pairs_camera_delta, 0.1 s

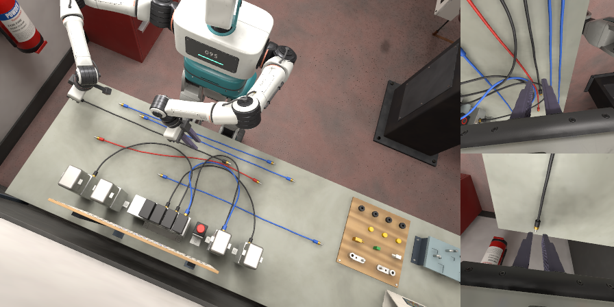R -642 -248 1249, -56 9 82, -35 88 -33, 21. L -142 -41 1223, 36 46 81, 37 -87 33, 21. Base. Camera 1241, 12 -31 -94

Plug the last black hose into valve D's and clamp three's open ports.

R: position x=-1 y=+2 z=+7 rotation rx=-0.1 ry=-0.3 rz=-0.1 | L: position x=-1 y=+2 z=+6 rotation rx=+0.0 ry=-0.2 rz=+0.3 | base forward=+0 left=+0 turn_left=+0.0
